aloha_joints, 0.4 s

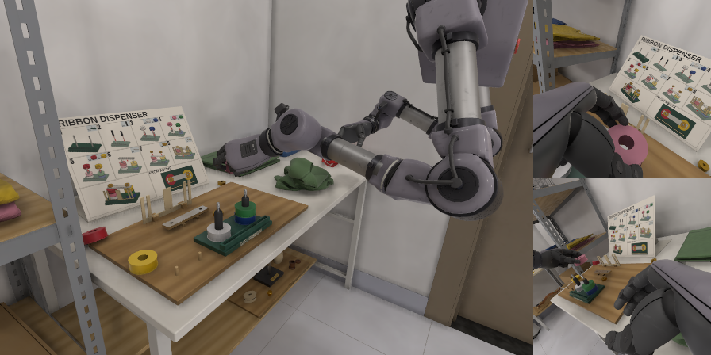R joints -26 -4 138 58 -84 8, 271 -43 175, -30 81 -50, 94 34 0, 29, tips 15 25 125, 22 69 126, 5 69 125, -13 70 122, -33 70 109. L joints -26 27 128 -2 -45 93, 432 339 184, 58 -48 -66, -64 -77 0, 52, tips 15 -12 124, 23 -79 125, 5 -80 125, -12 -43 56, -28 -40 51. Torso joints 522. Base. Camera -67 932 437, 52 -77 -35, -82 -57 3
[-0.454, 0.475, 2.234, -0.029, -0.790, 1.629, 0.54, 0.015, -0.012, 0.124, 0.023, -0.079, 0.125, 0.005, -0.080, 0.125, -0.012, -0.043, 0.056, -0.028, -0.040, 0.051, -0.454, -0.074, 2.409, 1.005, -1.462, 0.140, 0.31, 0.015, 0.025, 0.125, 0.022, 0.069, 0.126, 0.005, 0.069, 0.125, -0.013, 0.070, 0.122, -0.033, 0.070, 0.109, 0.522, 0.000, 0.000, 0.000]

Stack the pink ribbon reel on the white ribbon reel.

[-0.718, 0.959, 2.220, -0.369, -0.873, 2.532, 0.39, 0.016, -0.026, 0.122, 0.022, -0.072, 0.125, 0.005, -0.073, 0.124, -0.012, -0.043, 0.056, -0.027, -0.040, 0.051, -0.454, -0.071, 2.410, 1.006, -1.460, 0.142, 0.31, 0.015, 0.025, 0.125, 0.022, 0.069, 0.126, 0.005, 0.068, 0.125, -0.013, 0.070, 0.122, -0.033, 0.071, 0.109, 0.522, 0.000, 0.000, 0.000]
